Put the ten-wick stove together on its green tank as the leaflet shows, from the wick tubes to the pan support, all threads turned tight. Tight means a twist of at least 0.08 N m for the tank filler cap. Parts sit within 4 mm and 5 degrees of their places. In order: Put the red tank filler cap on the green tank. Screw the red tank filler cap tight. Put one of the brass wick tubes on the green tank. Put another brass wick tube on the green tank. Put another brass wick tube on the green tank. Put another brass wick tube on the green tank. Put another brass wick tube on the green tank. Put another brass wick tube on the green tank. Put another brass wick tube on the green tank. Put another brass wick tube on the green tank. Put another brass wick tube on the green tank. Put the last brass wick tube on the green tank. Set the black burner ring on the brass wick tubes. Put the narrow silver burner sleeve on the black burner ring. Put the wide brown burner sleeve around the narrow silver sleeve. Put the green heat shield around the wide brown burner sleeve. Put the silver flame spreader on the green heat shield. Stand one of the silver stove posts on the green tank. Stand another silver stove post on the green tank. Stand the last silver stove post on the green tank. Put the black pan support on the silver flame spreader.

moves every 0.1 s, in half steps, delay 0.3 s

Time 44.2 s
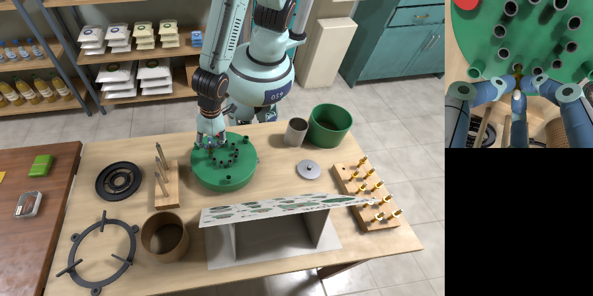C552 R488653372495600500514501401010t500486646i509505646m487508646e519520413

R561474489
R589490484
R603504483
R605512483500500498500
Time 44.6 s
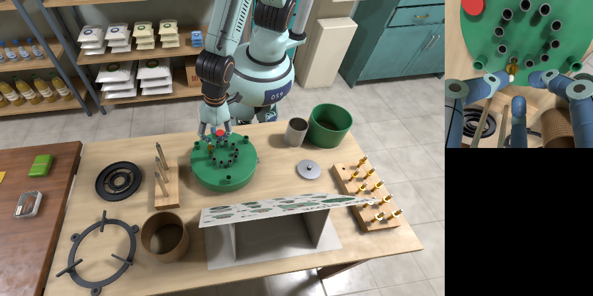C552 R493642371494600500514500401025t500479647i518510647m481511647e524513419

R607514483
R607514483499500496500
R609514482
R609514482
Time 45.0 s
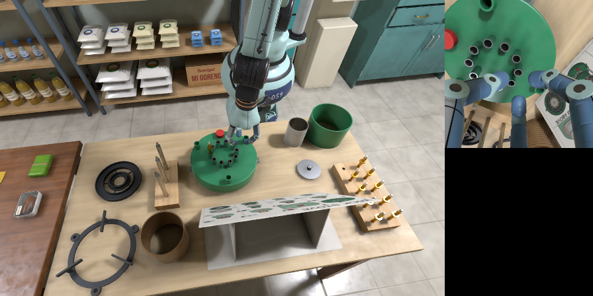C552 R515643368495600500514501401025t500479647i518510647m482511647e535511418

R605514483
R605514483499498496500
R606514481
R606514481
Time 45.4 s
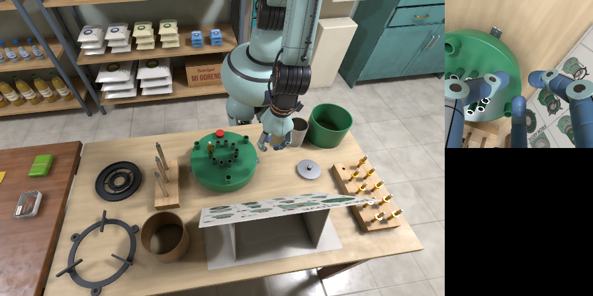C552 R539646364495600500514500401025t500479647i518510647m482511647e546513416

R609516482501500496500
R609514482
R606514481
R607514483
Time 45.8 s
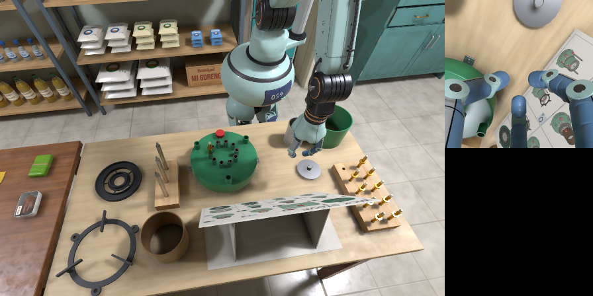C552 R562649360496600500515500401025t500479647i518510647m482511647e556516412

R607516483
R605516483499500496500
R604522481
R598526482
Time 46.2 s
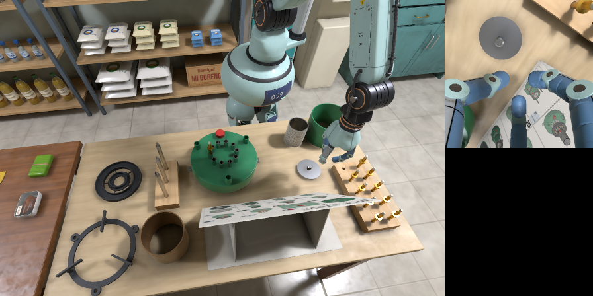C552 R586652356497600500515501401025t500479647i518510647m482511647e568522409

R577530486
R550530493
R522520496
hold
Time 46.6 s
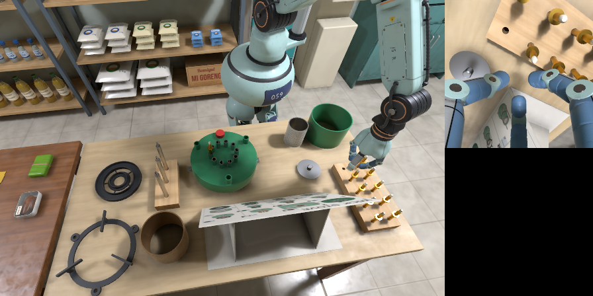C552 R608657352498600500514501401025t500479647i518510647m482511647e580530406

hold
R500500500
R500504500500498498500t500505500i496497500m505497500
R498516500
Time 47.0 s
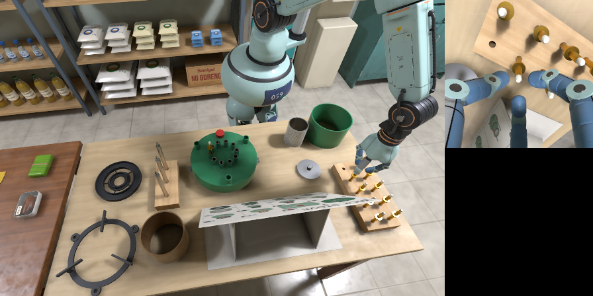C552 R612661351499600500514500401025t500479647i518510647m482511647e584535404

R498528500500500498500t500505500i495497500m506497500
R500532500t500505500i495498500m506497499
R500528502t500505500i495498500m506497499
R500516500t500505500i495497500m505497500
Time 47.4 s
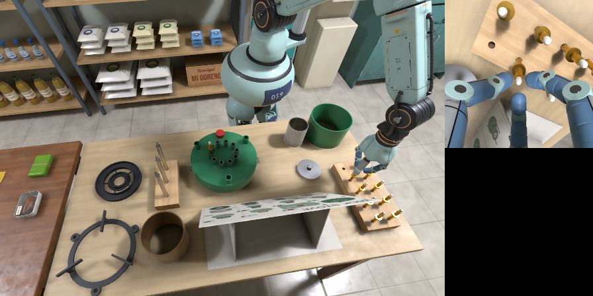C552 R612663351500600500515500401017t500484647i515508647m486508647e584536403

R500504500t500506500i495497500m504497500
Rt500506497i492495496m507496496
Rt500511493i485491489m514491489
Rt500515489i479487483m520488484
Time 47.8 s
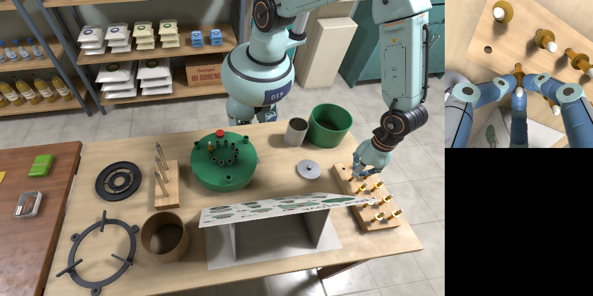C552 R612668351500600500515500401007t500489647i511506648m491506648e585539402

R500496500t500515491i480488485m519489486
R498468500m519491487
R494440501i481489487
R478430504
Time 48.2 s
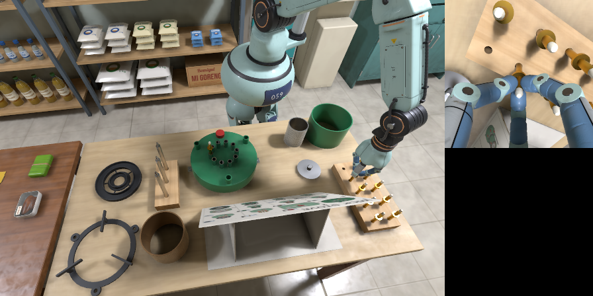C552 R612668351500600500515500401004t500490646i509505646m492504646e585539402

R459434510
R432446515
R408460521500502500500
R398476523
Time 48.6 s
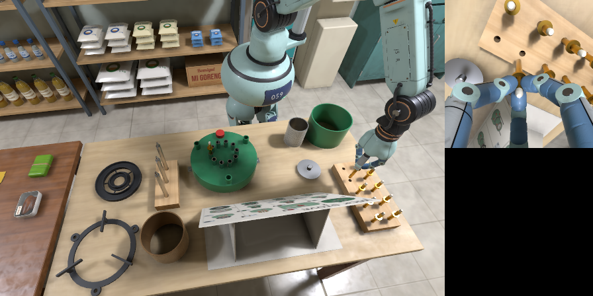C552 R609656352501600499515499401004t500490646i509506646m492504646e581531406

R394486523502502502500
R394492523502504502500
R394494523
R393494524500502502500
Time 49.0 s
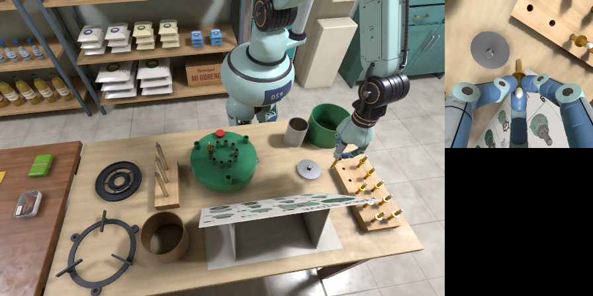C552 R589648357501600499514499401004t500490646i509506646m492504646e570520411

R393494524500502502500i482488487
R393494524500502502500
R394494523500502502500
R394494523500504502500
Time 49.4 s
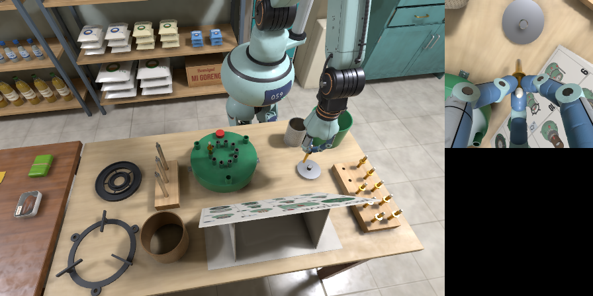C552 R565646362501600500512499401004t500490646i509506646m492504646e559515414

R394494523
R393494524
R394494521500502502500
R394494521
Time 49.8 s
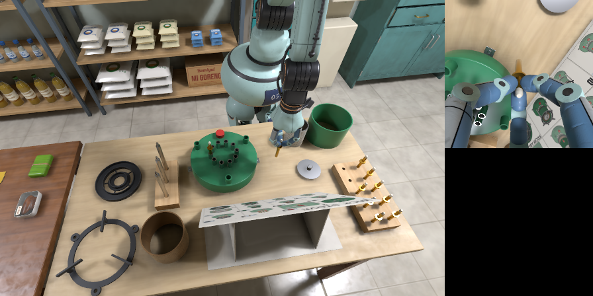C552 R542645367501600499510499401004t500490646i509505646m492504646e548511418

R393494524502504502500
R393494524
R392494522500502502500
R394498521
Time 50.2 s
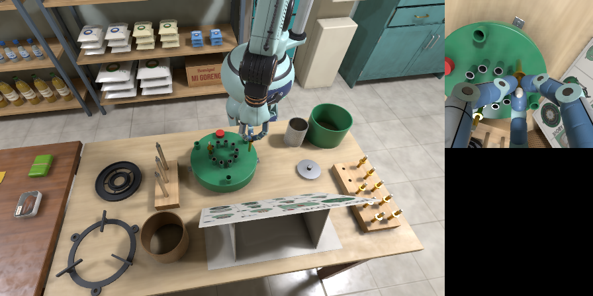C552 R519644373501600499509499400004t500490646i509505646m492504646e537510420

R404506520500502502500
R431518513
R463526507
R484518501
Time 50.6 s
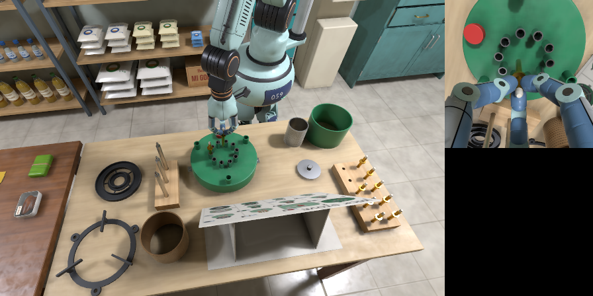C552 R495643378501600500507500400004t500490646i509505646m492504646e526511422

hold
R500500500
R500500500
Ri482487486m518491488
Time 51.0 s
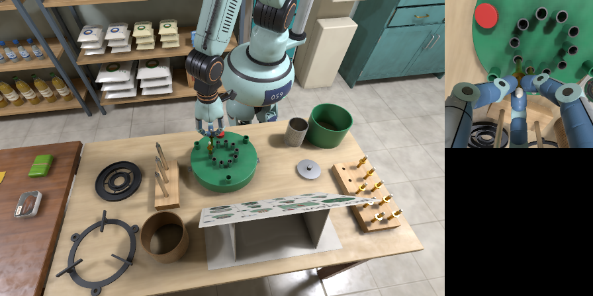C552 R488647379500600500507500400004t500490646i509505646m492504646e520514420

R500504500502500498500
R498506500503500495500
R498508500
R500510500
R500510500
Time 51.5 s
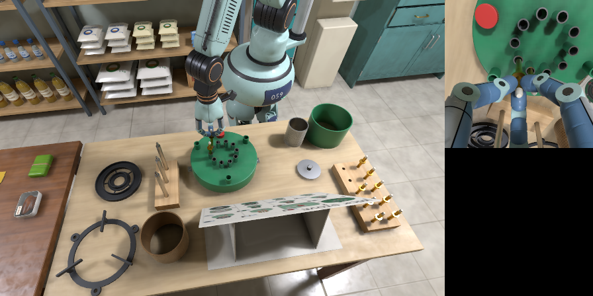C552 R488647380501600501507501400004t500490646i509505646m492504646e520514420

R500510500
R500510500
R500510500
R500510500
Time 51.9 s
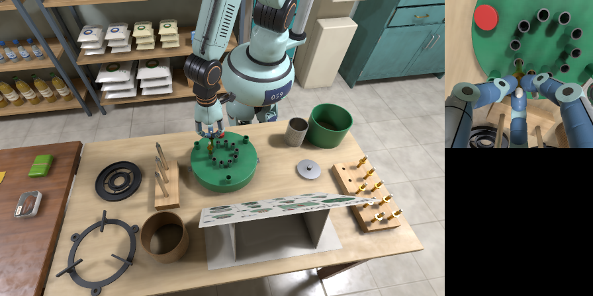C552 R488649380502600501506501400004t500490646i509505646m492504646e518516419

R500510500
R500510500
R500510500
R500510500
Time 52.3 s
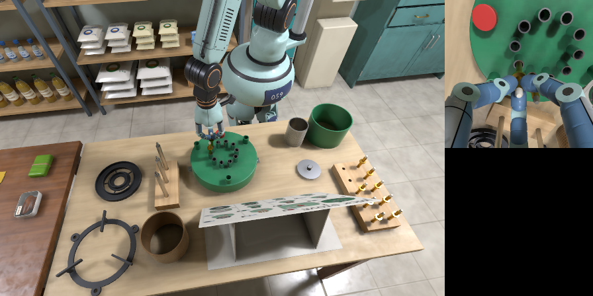C552 R488652380502600501506501400004t500490646i509505646m492504646e517517417

R500510500
R500506500
hold
hold
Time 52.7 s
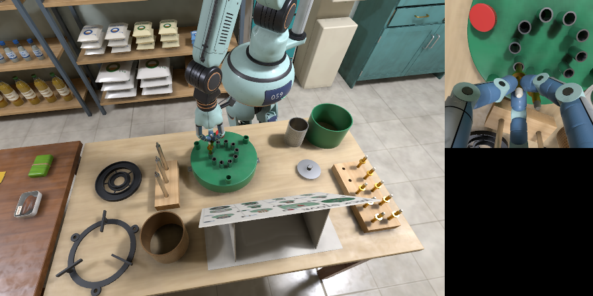C552 R488654380502600501507501400004t500490646i509505646m492504646e517518416

R500500500500502500500t500511494i485491490m514494491
Rt500504498i495497497m505498497
Rt500499500i501500500m499500500
R500496500t500497500i503501500m497501500
R500472500t500495500i504502500m496502500
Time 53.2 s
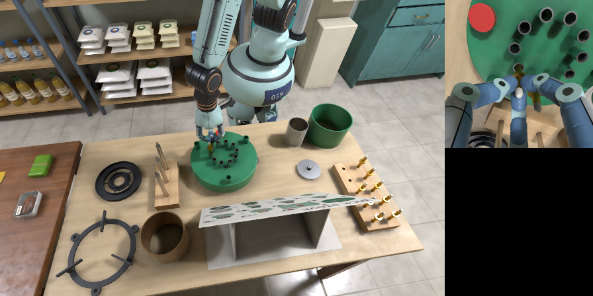C552 R488654380502600501506501400004t500490646i509505646m492505646e516518416

R502448500t500490500i508504500m491505500
R512442498500498500500t500493500i506504500m493505500
R527452493
R556470482m498501501
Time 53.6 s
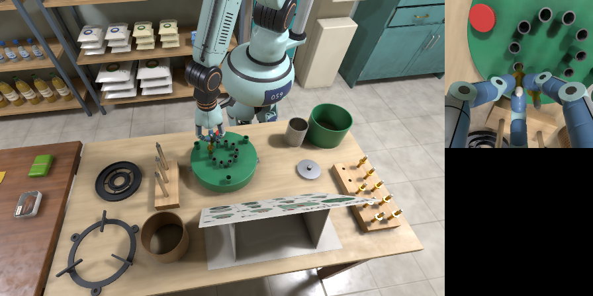C552 R488652379502600501506501400011t500486646i512507646m489506646e517517417

R579486473
R592500471500498500500
R598508468
R602512467500498498500
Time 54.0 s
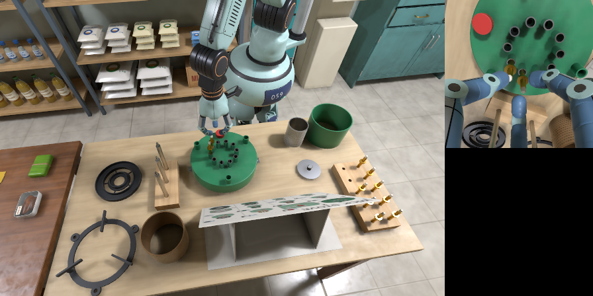C552 R494642377502600501506501400025t500479646i518510646m482510646e524511422

R602514467500498498500
R600514468500498500500
R600512467500498500500
R598512468498496498500
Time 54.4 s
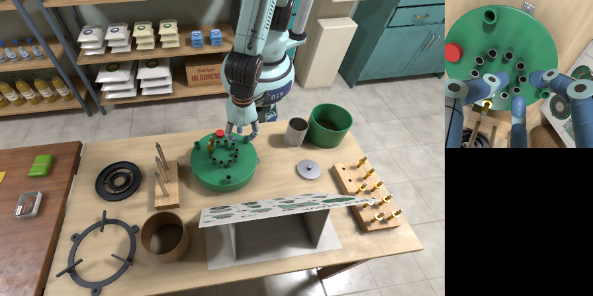C552 R515643371501600501508501400026t500479646i518511646m482510647e534511419

R602512467
R600512468
R600512467500498498500
R600514468
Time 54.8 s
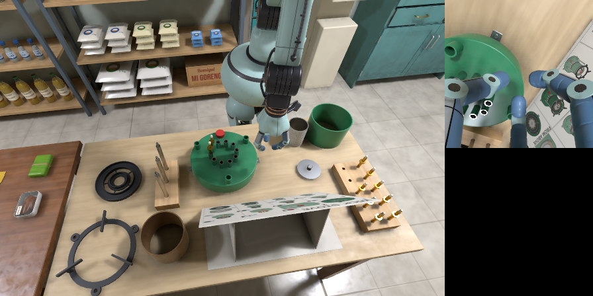C552 R537646363501600501510501400026t500479646i518511646m482510647e544513415

R600514468498498500500
R600512467498498500500
R600512467500498498500
R600512468500498498500
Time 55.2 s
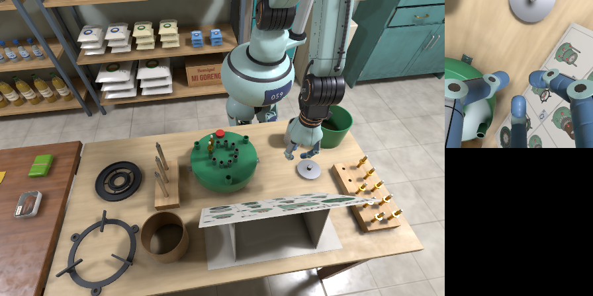C552 R559648356501600501511501401026t500479646i518511646m482510647e555518410

R598512468
R598514468498498500500
R598516468498496500500
R598520468
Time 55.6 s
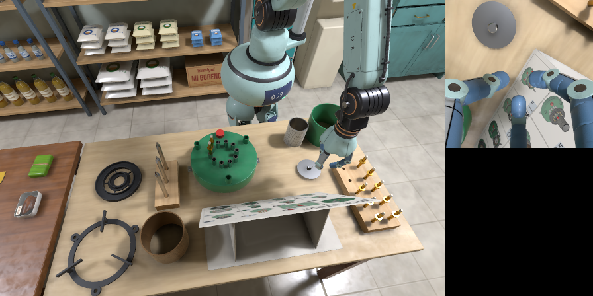C552 R581651349500600501512501401026t500479646i518511646m482510647e566524406

R590524471500498498500
R569528477
R544530486
R519520494
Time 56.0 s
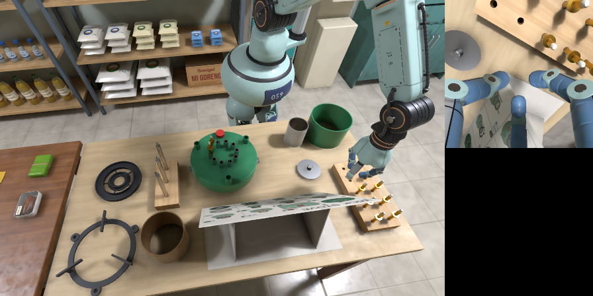C552 R603654342499600500514501401026t500479646i518511646m482510647e577534402

hold
hold
hold
R500516500t500504501i496498500m505497500
